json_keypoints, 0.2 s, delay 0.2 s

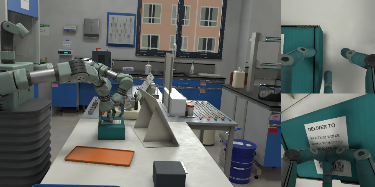R 519 210 922, 16 28 -95, -60 -73 -32, 0, tips 0 -10 132, 7 1 130, -7 2 132. L 519 342 928, -37 -6 -92, -55 82 16, 59, tips 0 37 146, 33 -18 146, -32 -18 147. Base. Camera 638 -1428 1389, 3 98 -17, 100 -3 5
{"right": {"points": [499.5, 176.1, 1035.1, 524.7, 217.0, 924.7, 512.7, 202.4, 918.3], "thumb": [0.0, -9.7, 131.8], "index": [7.2, 1.3, 130.3], "middle": [-6.7, 1.7, 131.6]}, "left": {"points": [564.3, 349.9, 1038.6, 497.8, 374.6, 934.1, 540.9, 309.8, 921.2], "thumb": [0.0, 37.3, 146.4], "index": [32.8, -18.4, 146.4], "middle": [-32.4, -18.4, 146.7]}, "base": [0.0, 0.0, 0.000]}

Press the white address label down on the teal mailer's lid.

{"right": {"points": [469.7, 187.2, 1029.5, 495.2, 230.5, 920.1, 483.3, 215.9, 913.4], "thumb": [0.0, -8.3, 130.7], "index": [5.6, 2.8, 130.3], "middle": [-5.0, 0.8, 130.6]}, "left": {"points": [562.8, 347.0, 1029.2, 494.8, 377.6, 925.7, 542.1, 307.0, 909.9], "thumb": [0.0, 37.0, 146.4], "index": [33.7, -34.8, 148.6], "middle": [-32.7, -18.1, 146.6]}, "base": [-0.1, 0.0, -0.001]}
